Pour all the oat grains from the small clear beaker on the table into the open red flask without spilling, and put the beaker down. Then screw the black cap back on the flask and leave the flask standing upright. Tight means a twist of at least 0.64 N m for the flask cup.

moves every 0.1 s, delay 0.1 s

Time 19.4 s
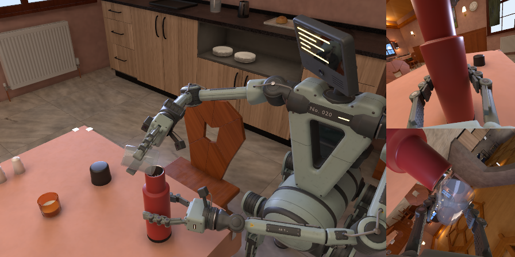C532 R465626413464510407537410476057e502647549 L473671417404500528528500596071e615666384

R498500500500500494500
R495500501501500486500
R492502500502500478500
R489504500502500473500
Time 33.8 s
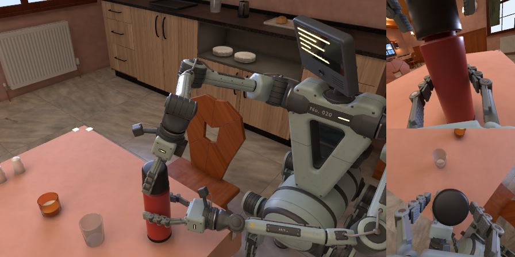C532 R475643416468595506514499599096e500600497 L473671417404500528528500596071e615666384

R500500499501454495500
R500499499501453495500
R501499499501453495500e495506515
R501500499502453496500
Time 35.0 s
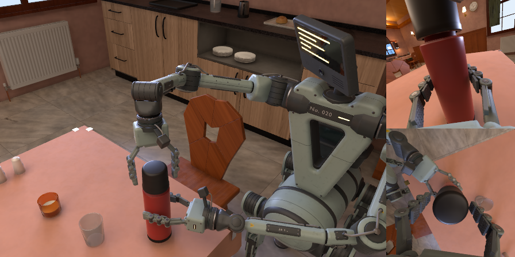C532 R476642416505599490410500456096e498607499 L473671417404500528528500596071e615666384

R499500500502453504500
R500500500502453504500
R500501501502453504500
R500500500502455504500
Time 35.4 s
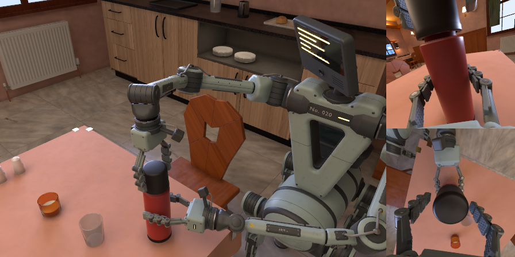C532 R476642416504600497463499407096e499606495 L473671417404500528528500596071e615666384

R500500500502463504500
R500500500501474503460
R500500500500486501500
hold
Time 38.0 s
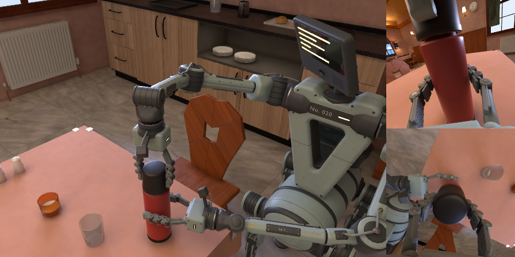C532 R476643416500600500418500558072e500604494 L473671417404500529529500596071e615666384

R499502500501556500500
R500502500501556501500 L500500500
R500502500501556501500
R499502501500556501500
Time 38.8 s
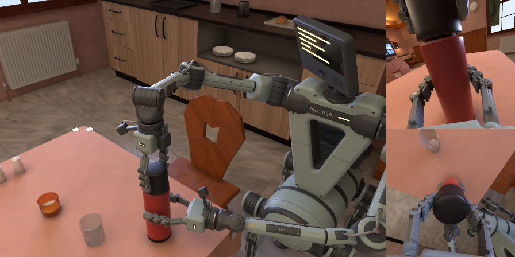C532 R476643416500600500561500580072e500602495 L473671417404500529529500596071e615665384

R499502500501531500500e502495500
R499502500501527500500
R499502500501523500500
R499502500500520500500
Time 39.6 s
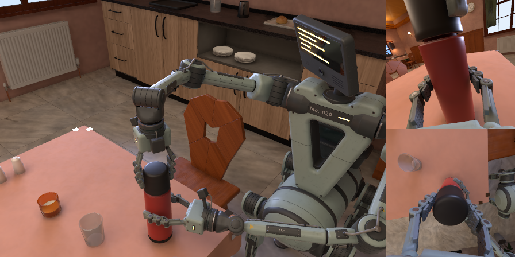C532 R476643416501600501591499541071e501600495 L473671417405500532532500595071e614663383

hold
hold
hold
hold
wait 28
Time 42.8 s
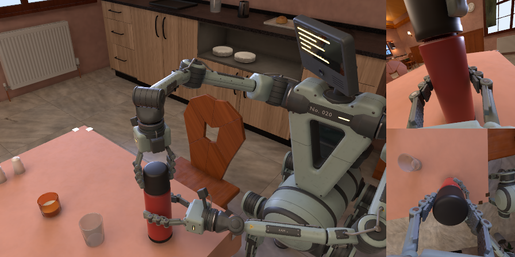C532 R476643416501600501591499541071e501600495 L473671417405500532532500595071e614663383

hold
hold
hold
hold
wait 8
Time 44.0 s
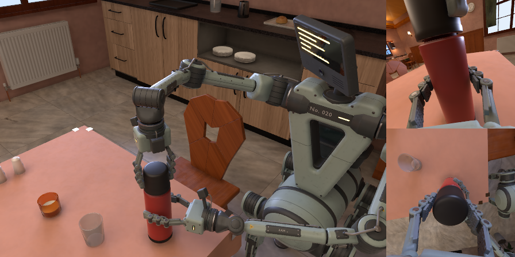C532 R476643416501600501591499541071e501600495 L473671417405500532532500595071e614663383

R498502499500504501533 L500501500500496500540
L500501500500496500540
L500501500500496500540
L500501501500496500540
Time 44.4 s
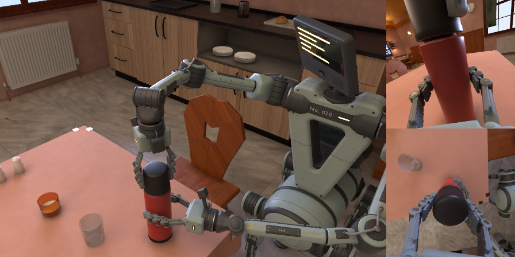C532 R476644416500600501592499540077e501601495 L473671417405500531531500595071e615665383

R500499500 L500501501500498500540
L500501500500499500540
L500500499500499500536
hold
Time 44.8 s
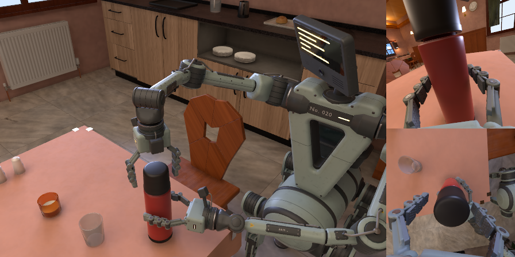C532 R475644416500600501592500538104e501600495 L473671417404500528528500596098e615666384

hold
hold
hold
hold
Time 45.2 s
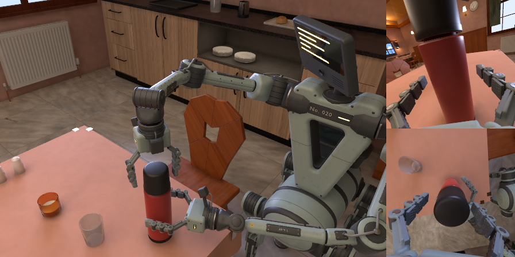C532 R475644416500600501592500538104e501600495 L473671417404500528528500596116e615666384

hold
hold
R500497500 L502500500
R500487500 L513500497
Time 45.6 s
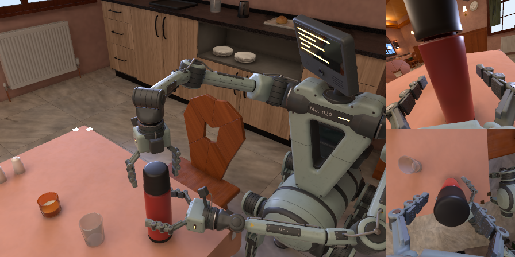C532 R475643416500600501592500538104e501600495 L473671417404500528528500596116e615666384

R500475500 L526500493
R501462499 L538500488
R500457499 L544500488
R500463500 L538500490500501500500
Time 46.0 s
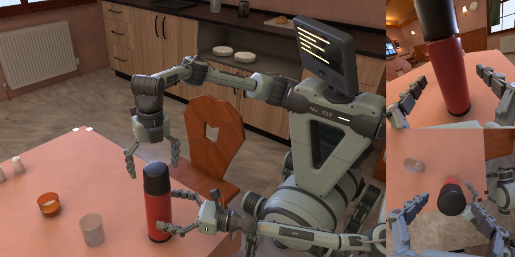C532 R475630416500600500592500538104e505594491 L486671413404500527527500596116e630669377

R500474500 L527500493
R500488500 L513501497
R500497500
hold
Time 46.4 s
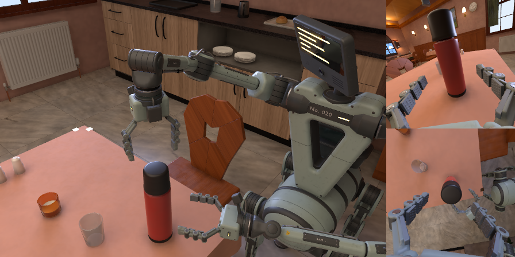C532 R476621416500600501592500538104e507591489 L496671411404500528528500596116e637669374

hold
hold
L500500500
R500500500
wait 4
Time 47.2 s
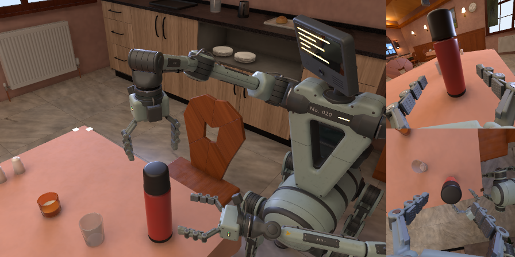C532 R475621416500600501592500538104e507591489 L495671411404500528528500596116e637668374

hold
hold
hold
hold
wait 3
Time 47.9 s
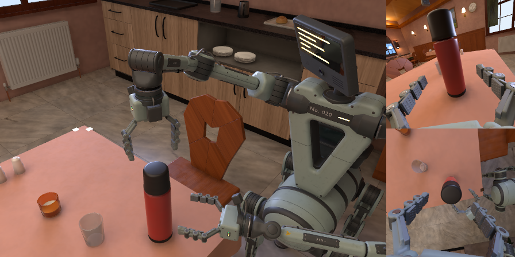C532 R475621416500600501592500538104e507591489 L495671411404500528528500596116e637668374

hold
hold
hold
hold
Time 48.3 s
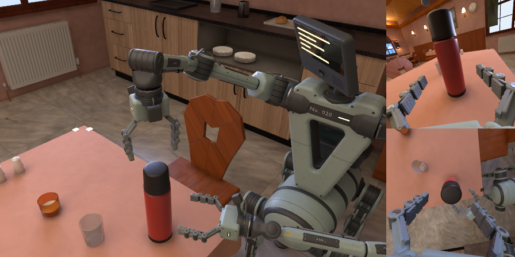C532 R475621416500600501592500538104e507591489 L495671411404500528528500596116e637668374

hold
hold
hold
hold
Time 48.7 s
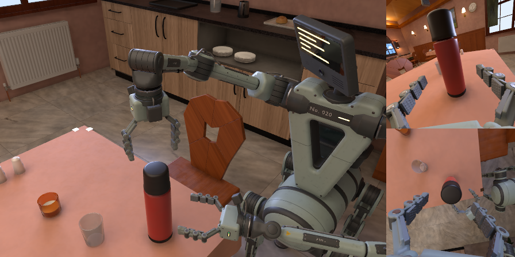C532 R475621416500600501592500538104e507591489 L495671411404500528528500596116e637668374

done
